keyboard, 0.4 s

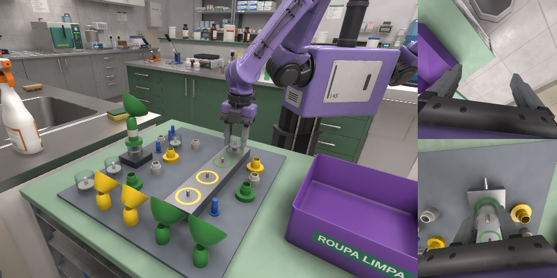R 92 305 606, 0 100 0, 92 0 -40, 41. L 595 89 517, 0 100 0, 98 0 20, 94. Base. Camera 371, 2 44 90, 100 -4 0

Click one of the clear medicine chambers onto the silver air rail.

R> d1 f1 x40
